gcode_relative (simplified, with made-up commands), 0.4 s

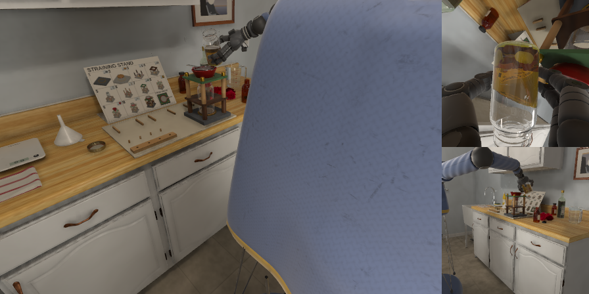R 854 -415 1225, 77 43 -47, -63 63 -45, 75, tips 0 -49 176, 15 49 178, -15 47 178. Base. Camera -110 419 1426, 64 -57 -52, -68 -73 -2

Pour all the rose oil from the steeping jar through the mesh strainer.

G91 G1 X0.4 Y-0.4 Z7.4 A-14.6 B-7.6 C1.2 S60.5
